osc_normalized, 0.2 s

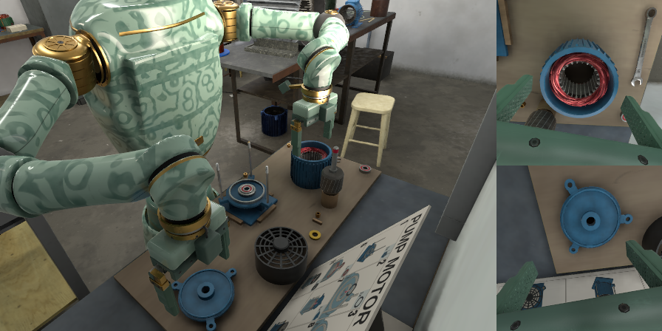R 532 -327 124, -1 -1 -100, -8 100 -1, 110. L 473 125 128, 0 0 -100, 17 99 0, 110. Base. Camera 802 -494 553, -54 60 -58, 77 64 -5

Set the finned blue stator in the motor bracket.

[0.000, 0.000, 0.000, 0.000, 0.000, 0.000, -1.00, -0.003, 0.000, -0.084, 0.000, 0.000, 0.000, -1.00, 0.000, 0.000, 0.000]
